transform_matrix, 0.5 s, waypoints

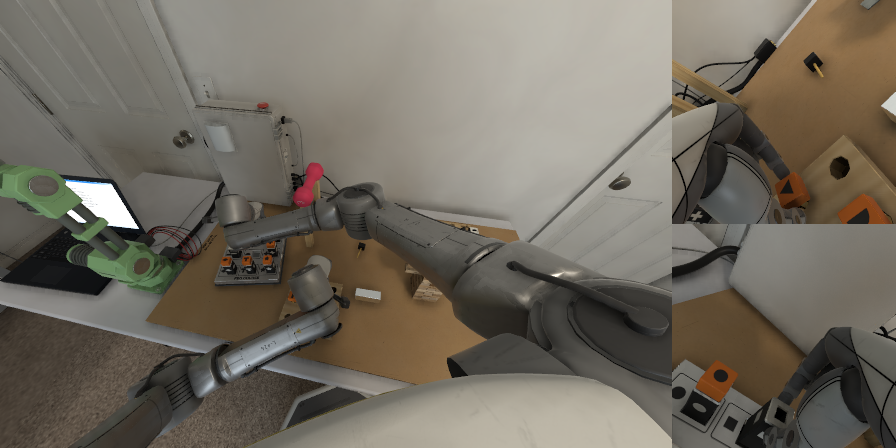R 723 89 88, 3 1 -100, 96 -29 3, 11, tips 15 31 134, 16 69 135, 7 48 68, -11 46 60. L 458 -73 65, 10 17 -98, -86 51 0, 18, tips 15 -27 134, 16 -74 135, 7 -47 80, -11 -44 71. Base. Head -18 48. Camera 131 -24 700, 63 -21 -74, -31 -95 0
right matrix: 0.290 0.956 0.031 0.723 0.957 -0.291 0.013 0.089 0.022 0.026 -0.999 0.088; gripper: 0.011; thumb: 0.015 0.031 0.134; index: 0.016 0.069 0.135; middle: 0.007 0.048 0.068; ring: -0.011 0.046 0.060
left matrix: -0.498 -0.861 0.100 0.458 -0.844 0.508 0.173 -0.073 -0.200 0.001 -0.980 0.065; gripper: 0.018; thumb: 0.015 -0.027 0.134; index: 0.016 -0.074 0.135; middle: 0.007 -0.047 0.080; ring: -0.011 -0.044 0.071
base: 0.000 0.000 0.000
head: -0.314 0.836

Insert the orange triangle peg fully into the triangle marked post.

right matrix: 0.290 0.956 0.031 0.723 0.957 -0.291 0.012 0.089 0.021 0.026 -0.999 0.072; gripper: 0.000; thumb: 0.014 0.049 0.129; index: 0.019 0.051 0.129; middle: 0.006 0.048 0.068
left matrix: -0.498 -0.861 0.100 0.458 -0.844 0.508 0.174 -0.073 -0.201 0.002 -0.980 0.065; thumb: 0.014 -0.027 0.134; index: 0.016 -0.075 0.136; ring: -0.011 -0.044 0.072
